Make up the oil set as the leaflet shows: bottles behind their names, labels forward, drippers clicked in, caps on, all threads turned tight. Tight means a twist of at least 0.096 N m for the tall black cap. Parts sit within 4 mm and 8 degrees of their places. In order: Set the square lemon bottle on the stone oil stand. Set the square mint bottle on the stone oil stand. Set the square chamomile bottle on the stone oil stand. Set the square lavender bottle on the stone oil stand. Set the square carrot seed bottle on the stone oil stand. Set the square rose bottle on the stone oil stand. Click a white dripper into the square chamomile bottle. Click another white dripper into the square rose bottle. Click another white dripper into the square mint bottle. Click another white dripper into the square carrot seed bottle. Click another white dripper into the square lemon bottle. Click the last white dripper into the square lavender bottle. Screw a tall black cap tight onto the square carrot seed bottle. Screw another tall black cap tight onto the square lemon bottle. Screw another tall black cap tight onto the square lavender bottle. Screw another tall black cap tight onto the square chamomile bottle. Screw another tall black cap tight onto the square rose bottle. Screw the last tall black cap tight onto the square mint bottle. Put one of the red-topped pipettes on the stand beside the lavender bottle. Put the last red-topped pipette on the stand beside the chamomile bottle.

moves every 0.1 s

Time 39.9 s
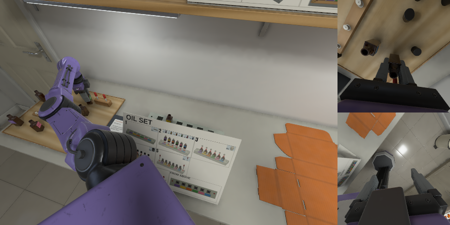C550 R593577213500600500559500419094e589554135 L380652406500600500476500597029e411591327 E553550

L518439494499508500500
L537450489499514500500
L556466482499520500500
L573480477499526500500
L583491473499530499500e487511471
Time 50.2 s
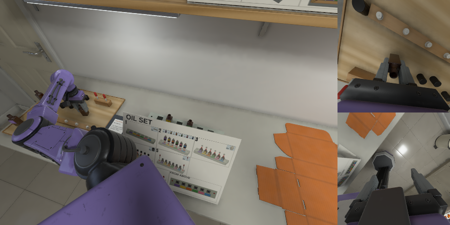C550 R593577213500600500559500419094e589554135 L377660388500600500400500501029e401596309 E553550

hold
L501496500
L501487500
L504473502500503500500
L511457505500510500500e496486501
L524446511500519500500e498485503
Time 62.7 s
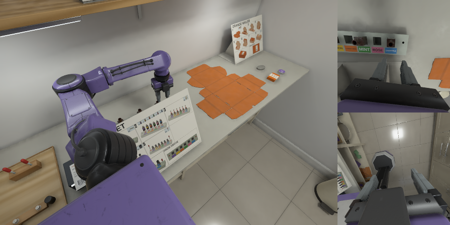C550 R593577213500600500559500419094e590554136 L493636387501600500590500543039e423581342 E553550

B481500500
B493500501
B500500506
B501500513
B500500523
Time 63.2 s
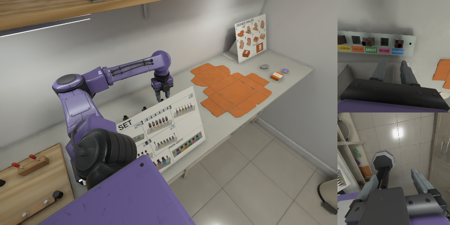C550 R592578213500600500559500419094e588554135 L492636387500600500590500543039e421580341 E553550

B500500532
R497499499 L496499499 B500500541
B500500549
B500500556
L500500501 B500500562
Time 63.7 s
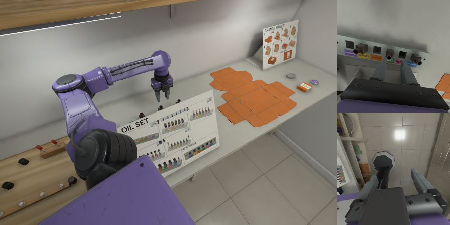C550 R593578213500600500559500419094e589554135 L492636387500600500590500543039e422581341 E553550

R500500501 L499500500500499500500 B500500568
B500500574
B500500578
B500500582
L500500500 B500500584
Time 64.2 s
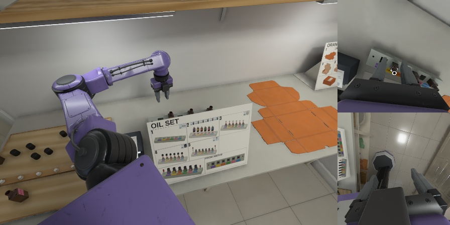C550 R593578214500600500559500419094e589554136 L492636387500600500590500544039e422581341 E553550

B500500586
B500500586
B500500586
B500500585
B500500583
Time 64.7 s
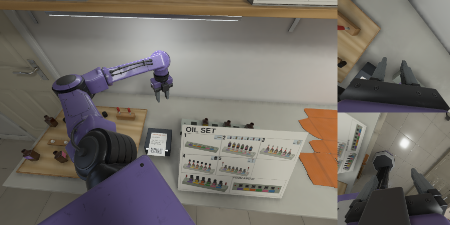C550 R593578214500600500559500419094e589554135 L492636387500600500590500544039e422581341 E553550

B500500579
B500500575
B500500570
B500500565
B500500558
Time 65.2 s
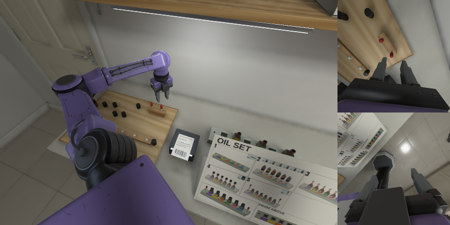C550 R593578214500600500559500419094e589554135 L492636387500600500590500544039e422581341 E553550

B500500550
L501500500 B500500542
B500500534
R500500499 B500500526
L501499500 B500500517
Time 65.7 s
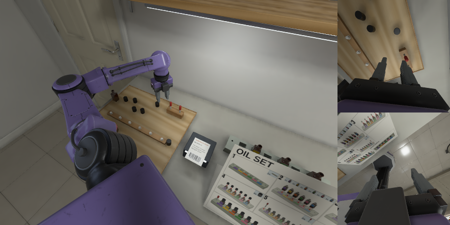C550 R593578214500600500559500419094e589554135 L492636387500600500590500544039e422581341 E553550

R500500498 L502499499500501500500 B500500508
hold
hold
hold
hold
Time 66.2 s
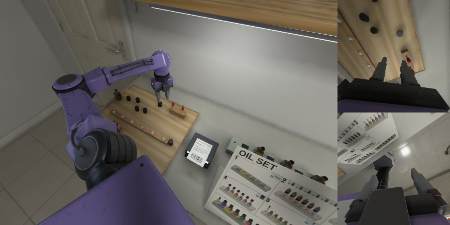C550 R593578213500600500559500419094e589554135 L493636387500600500590500543039e422581341 E553550

hold
L490500499
L478501497500498500500
L459501495500489500500
L444501493500477500511
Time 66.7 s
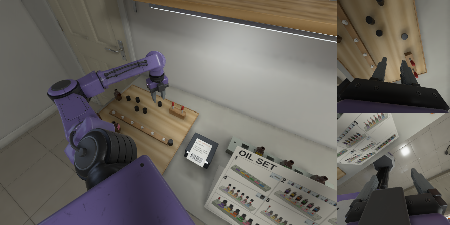C550 R592578213500600500559500419094e589554135 L485636386500600500588500548039e418583337 E553550

L431502491500462500500
L424502490500450501500
L423503491499441501500
L426502491499437501500
L429502491499435501500e477502456
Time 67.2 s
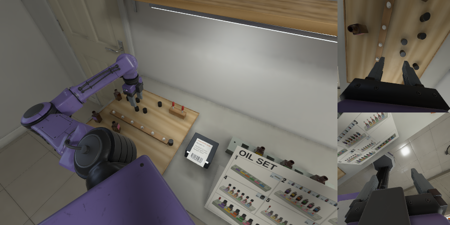C550 R593578213500600500559500419094e589554135 L456637383501600500534500594050e405591319 E553550

L431501491499435501500e481499459
L432501492500435501500e483496460
L432501492500435501500e486493464
L431501492500435501500e488490467
L430501491499436501500e490490469
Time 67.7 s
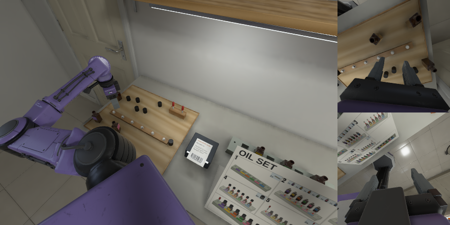C550 R593578213500600500559500419094e589554135 L429638380500600500447500585050e398590303 E553550

L428503491499439500500e492490472
L428505491500443500500e494493475
L435510492500452501500
L447514493500463501500
L465517495500477501500
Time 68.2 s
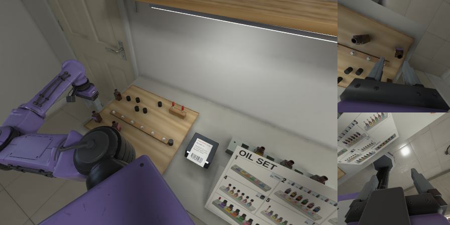C550 R593578213500600500559500419094e589554135 L403641377500600500405500531050e395587294 E553550

L481518497
L493513499
hold
L500503500
hold
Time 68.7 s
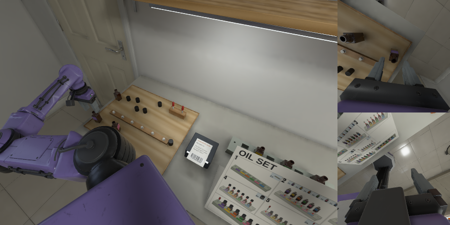C550 R593578213500600500559500419094e589554135 L400645376500600500403500525050e395588292 E553550

hold
hold
L500509500e501506499
L500519499e502511499
L500530499e504518500
L500536500e503512501
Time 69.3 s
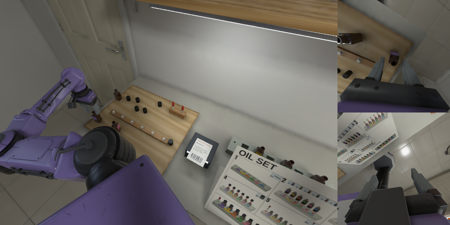C550 R593578213500600500559500419094e589554135 L400650376500600500403500525050e396591292 E553550

L500533500e501502503
L500527500e499493504
L500516499e498491502
hold
hold
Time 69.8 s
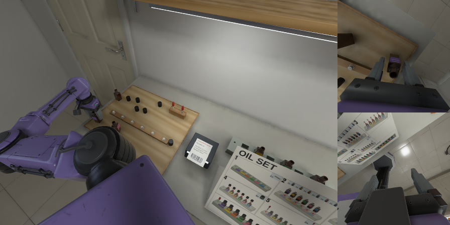C550 R593578213500600500559500419094e589554135 L400660376500600500403500525050e396590293 E553550

hold
hold
L500500501500500500470
hold
hold
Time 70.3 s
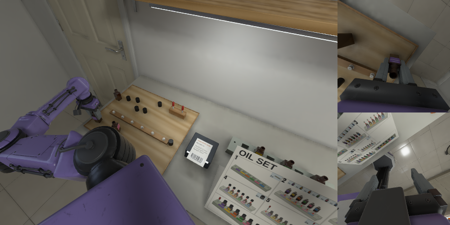C550 R593578213500600500559500419094e589554135 L400660376500600500403500525029e396590294 E553550

hold
L500498500
L501490500
L505479500
L518466502500501500500e498486502
L534457504
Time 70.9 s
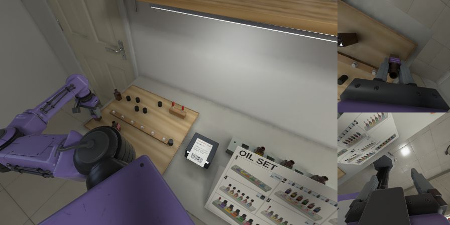C550 R593578213500600500559500419094e589554135 L401655376500600500403500525029e395587293 E553550

L555460507500503500500
L571469508e501480521
L582481507499504500500e504485529
L587489505499504499500e507490534
L589495503499504499500e511493540
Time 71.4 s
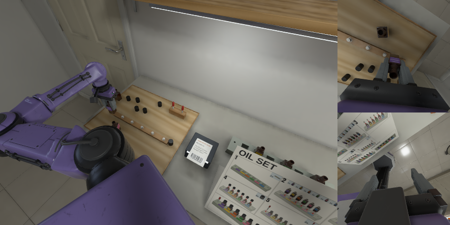C550 R593578213500600500559500419094e589554135 L428643379499600500404499529029e396580302 E553550

L590498501500504499500
L590499498500504499500
L590499496500505499500
L589500493500505500500
L589500491500505500500
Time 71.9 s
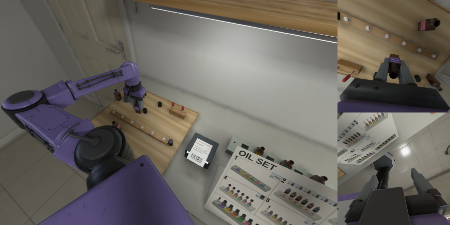C550 R593578213500600500559500419094e589554135 L464643378499600500406500535029e404578321 E553550

L589500488500505499500
L588499486500505499500
L588499484500505499500
L587499481500505499500
L587499479500505499500
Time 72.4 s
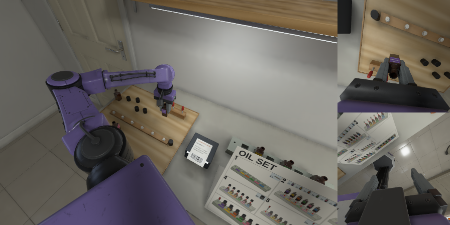C550 R593578213500600500559500419094e589554135 L499643372499600499409500541029e423576341 E553550

L586499476501505499500
L586499473501505499500
L585499471501505499500
L584499468500505499500e577499522
L583499467500505499500e578500514
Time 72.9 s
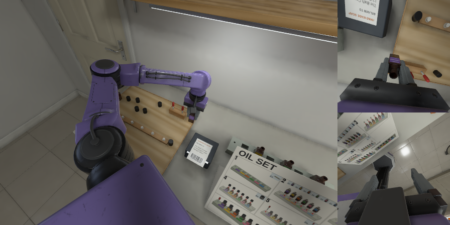C550 R593578213500600500559500419094e589554135 L533643361499600500412500547029e451575354 E553550

L582499464500505499500e579501508
L581499462500505499500e580500500
L580499460500504499500e580500493
L579499458501504499500e579500486
L577501456501504499500e578503478
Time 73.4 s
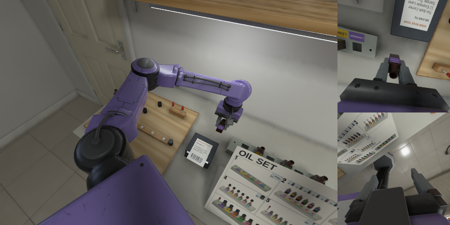C550 R593578213500600500559500419094e589554135 L565643346499600499415500553029e483575354 E553550

L573503456e572505473
L563508460500503499500e562508471
L551513467e550511472
L533517478
L518518489
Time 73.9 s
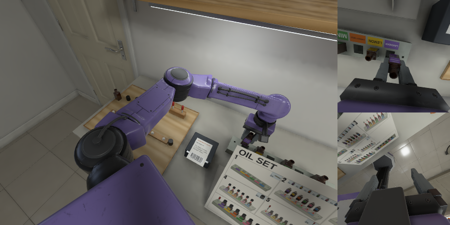C550 R592577213500600500559500419094e588554136 L589646330499600499417499556029e507578343 E553550

L507514497
hold
hold
hold
hold
hold
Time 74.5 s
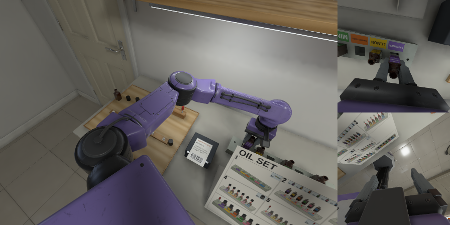C550 R593577213500600500559500419094e589554135 L591650329500600500417500556029e509580342 E553550

hold
hold
L499499501
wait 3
L500500500
L500501500
L500503499
L500505499
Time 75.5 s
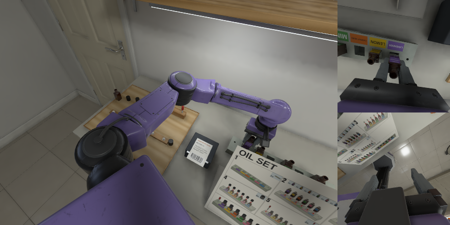C550 R593577213500600500559500419094e589554135 L591650329500600500417500556029e509580342 E553550

L500507499
L500507500
L499507500
L500507500
L500507500
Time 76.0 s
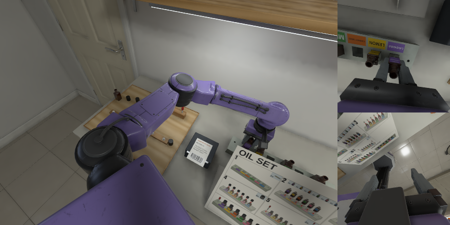C550 R593577213500600500559500419094e589554135 L591653329500600500417500556029e510581342 E553550

L500508500
L500507500
L500507500
L500507500
L500508500
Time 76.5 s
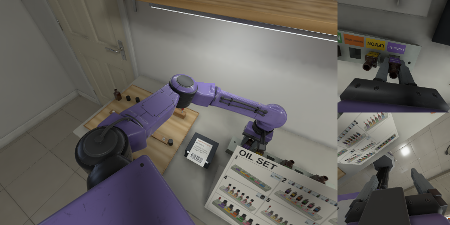C550 R593577213500600500559500419094e589554135 L591656329500600500417500556029e510582341 E553550

L499508500
L499507500
hold
L500502500
hold
hold
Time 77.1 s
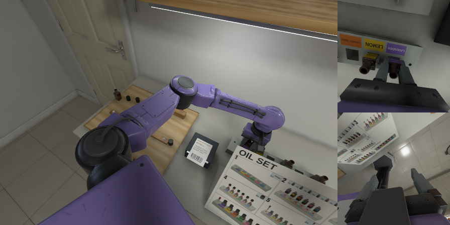C550 R593577213500600500559500419094e589554135 L591658329500600500417500556029e510583341 E553550

hold
L500501500500500500510
hold
hold
hold
L500496500
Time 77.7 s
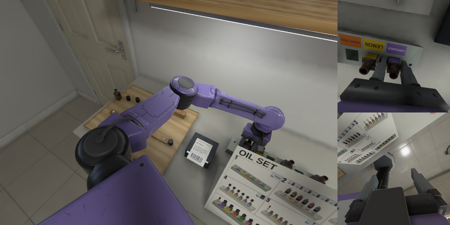C550 R593577213500600500559500419094e589554135 L591659329500600500417500556039e510583341 E553550

L500487500e497497502
L498475501500501500500e494491505
L493461503500503500500e489483509
L483452509500507500500e481478515
L465453519500512500500e463477524
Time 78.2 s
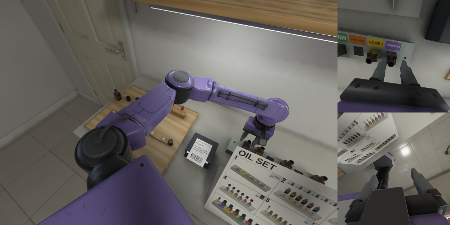C550 R592578213500600500559500419094e589554135 L588647331500600500420500559039e507579343 E553550

L446462528500518500511e445484530
L432474535500522500500e430491531
L424484539500525501500e423496526
L421492541500527501500e420500520
L420497541499529501500e419503512
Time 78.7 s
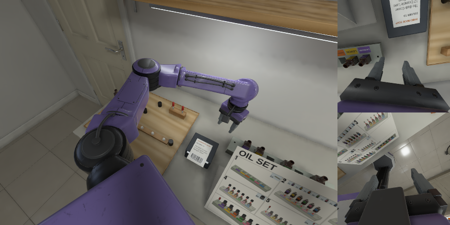C550 R593578213500600500559500419094e589554135 L562638345501600500442500581050e481575354 E553550

L420499540499530501500e419505504
L420500540500532501500
L419500540500533501500
L419501541500534501500
L419501541500535501500
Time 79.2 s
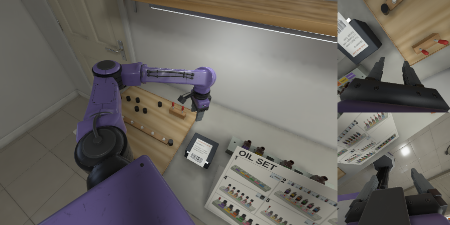C550 R593578213500600500559500419094e589554135 L530638362501600500483500599050e449576354 E553550

L420501540500535501500
L420501540500535501500
L420501540500536501500
L420501541500536501500
L420500541500536501500
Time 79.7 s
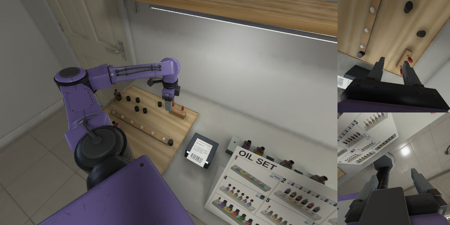C550 R593578213500600500559500419094e589554135 L499638378501600499532500595050e425576343 E553550

L421500541501535501500
L421500540501534501500
L421501540500534500500e475500477
L421500540500533500500
L420500541500532500500
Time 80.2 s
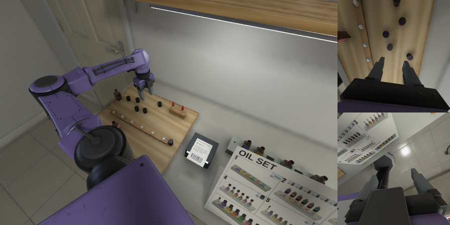C550 R593578213500600500559500419094e589554135 L467638395501600499572500570050e413576333 E553550

L420500541501531501500
L420500540501530501500
L421501540501528501500
L422503540501526500500
L426506538501523500500
